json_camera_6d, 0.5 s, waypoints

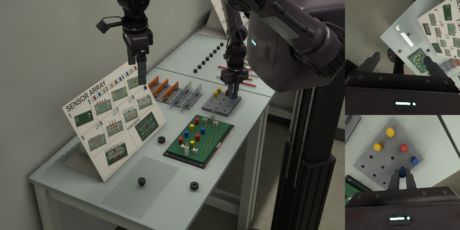R 261 -89 2022, -1 82 57, 91 -23 35, 14. L -99 -125 1303, 0 83 56, -30 -54 79, 110. Base. Camera 1967, 0 -83 -56
{"right": {"position": [0.261, -0.089, 2.022], "rotation": [-0.418, -0.517, 0.747, 0.909, -0.233, 0.347], "gripper": 0.014}, "left": {"position": [-0.099, -0.125, 1.303], "rotation": [-0.954, 0.168, -0.249, -0.300, -0.537, 0.789], "gripper": 0.110}, "base": [0.000, 0.000, 0.000]}

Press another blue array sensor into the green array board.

{"right": {"position": [0.232, -0.114, 1.947], "rotation": [-0.212, -0.551, 0.807, 0.977, -0.117, 0.177], "gripper": 0.000}, "left": {"position": [-0.099, -0.125, 1.303], "rotation": [-0.954, 0.168, -0.248, -0.300, -0.537, 0.789], "gripper": 0.110}, "base": [0.000, 0.000, 0.000]}
